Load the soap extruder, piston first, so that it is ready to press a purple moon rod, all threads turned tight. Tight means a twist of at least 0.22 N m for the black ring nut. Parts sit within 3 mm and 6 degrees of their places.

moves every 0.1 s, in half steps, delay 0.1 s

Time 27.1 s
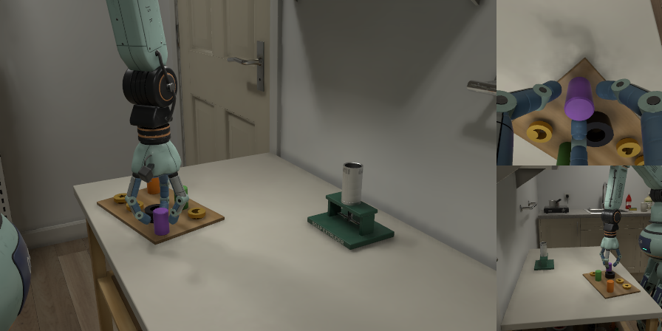C519 R456600472500600500415500553042t500471646i525514646m475514646e442455450

hold
Rt500511500i491495500m509495500
Rt500503499i497499499m503499499
Rt500503500i498499500m502499500
Rt500504500i497498500m503498500
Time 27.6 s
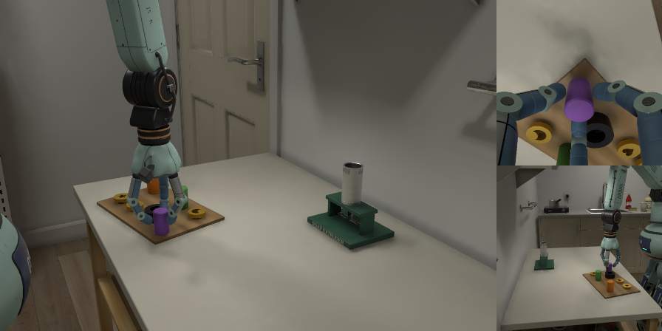C519 R456600472500600500415500553031t500477646i520512646m480511646e442455450

Rt500503501i498499501m502499501
Rt500504501i497498501m503498501
Rt500499500i496498500m499501500
Rt500504498i496498498m504498498
Rt500507497i492496496m508495496
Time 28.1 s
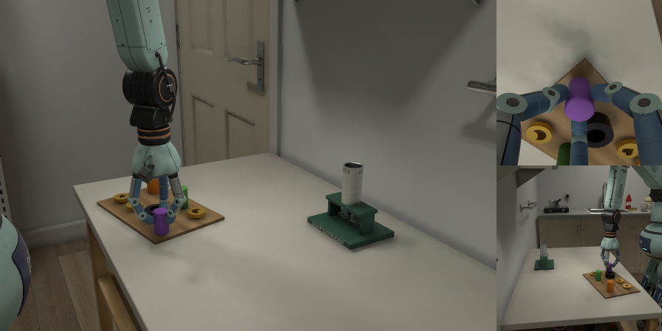C519 R456600472500600500415500553028t500478647i518511647m480511647e442455450

Ri494496496
R506494500
R518486501t500505498
R536476503
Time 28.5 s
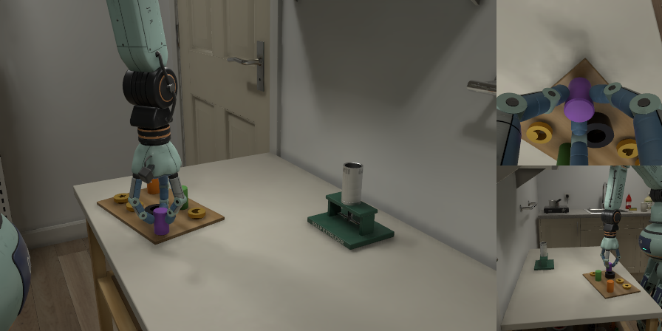C519 R457599472500600500415500553026t500480646i518510646m481511646e442454449

R554466508
R573458517
R589456523
R599456530
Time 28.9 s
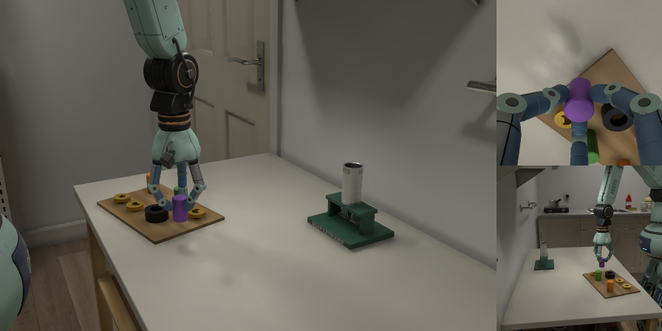C519 R467593474500600500415500553026t500480646i518510646m481511646e445452445

R603456532
R607458534
R605462532
R607462532
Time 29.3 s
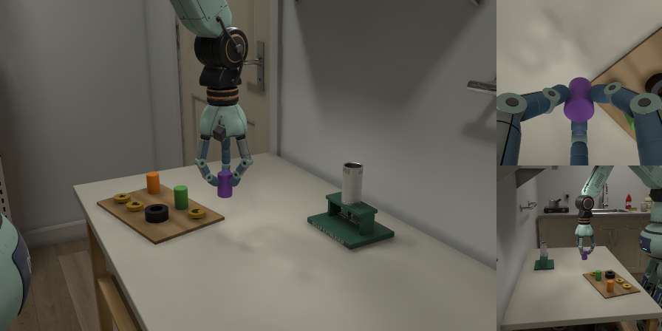C519 R493582482500600500415500553026t500480646i518510646m482511646e452456441

R609462530
R609464526t500506497i493497497m508494496
R609464522t500507497i492496497m509494496
R612464516t500508496i491495496m510493495
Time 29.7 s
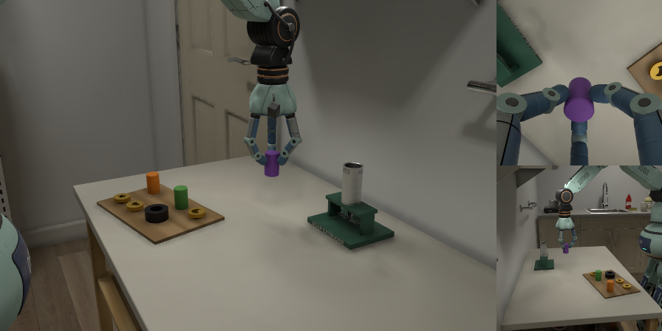C519 R516574488499600499415500553025t500480646i518510646m482511646e461467441

R612466506t500508497
R604470494
R593474477502502498500
R569480464
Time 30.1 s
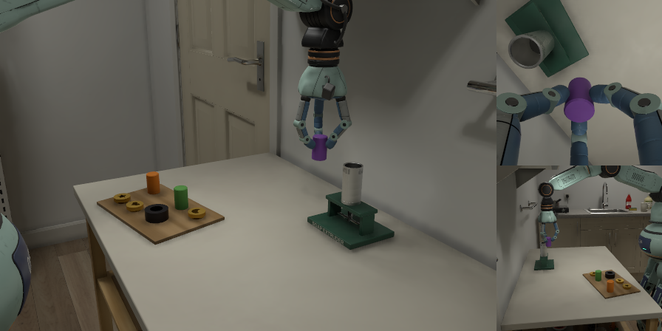C519 R537568488499600499415500553025t500480646i518510646m482510646e469481441

R546488458
R527494459
R513496468
R505498480
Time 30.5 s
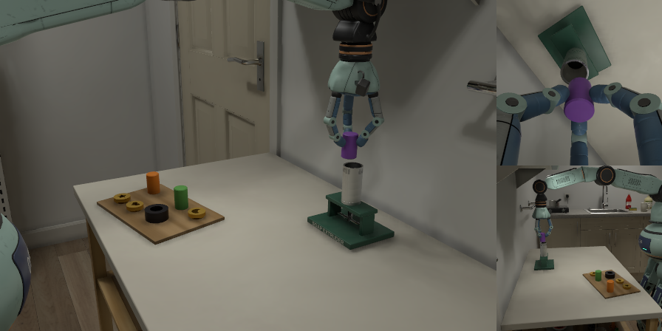C519 R548565479500600500415499553025t500480646i518510646m482510646e475488436

R500500492
hold
hold
R502508500500500496500
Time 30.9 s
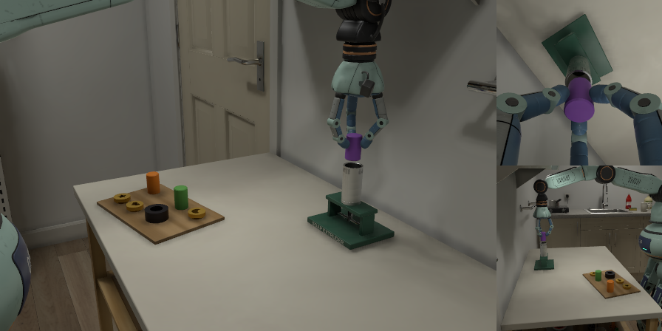C519 R549565477500600500415500553025t500480646i518510646m482510646e475486435

R502516500502500494500
R500518500
R500520500
R500522500
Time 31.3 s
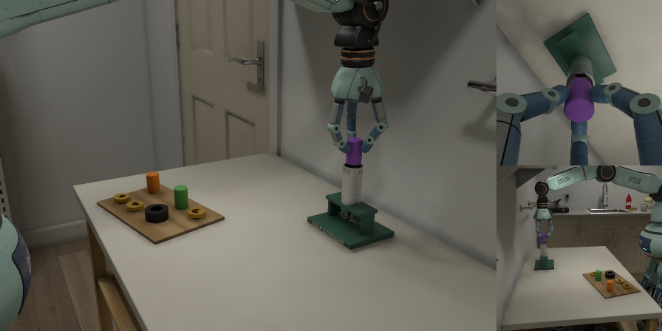C519 R549568477503600501415501553025t500480646i518510646m482510646e474485435

R500522500
R500522500
R500520500
hold
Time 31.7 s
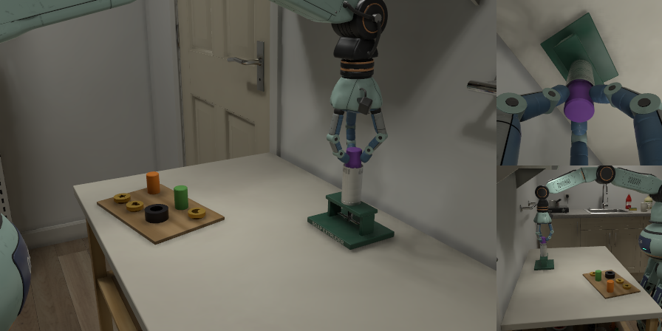C519 R549572477502600501415501553025t500480646i518510646m482510646e475486435

hold
R500500500
hold
Rt500506498i494496498m507495497
R500500500500502500500t500502499i498499499m503498499
